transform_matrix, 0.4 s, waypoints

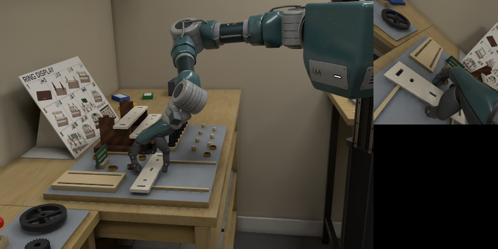R 519 -172 40, 2 -2 -100, 86 -51 3, 58, tips 15 10 124, 24 83 126, 7 83 125, -10 40 66, -21 39 60. Base. Camera 782 802 478, -34 -89 -30, -93 37 -4
matrix: 0.515 0.857 0.023 0.519 0.857 -0.515 -0.020 -0.172 -0.005 0.030 -1.000 0.040; gripper: 0.058; thumb: 0.015 0.010 0.124; index: 0.024 0.083 0.126; middle: 0.007 0.083 0.125; ring: -0.010 0.040 0.066; little: -0.021 0.039 0.060
base: 0.000 0.000 0.000

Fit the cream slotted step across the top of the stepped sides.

matrix: 0.515 0.856 0.031 0.518 0.857 -0.515 -0.021 -0.171 -0.002 0.037 -0.999 0.037; little: -0.021 0.039 0.059
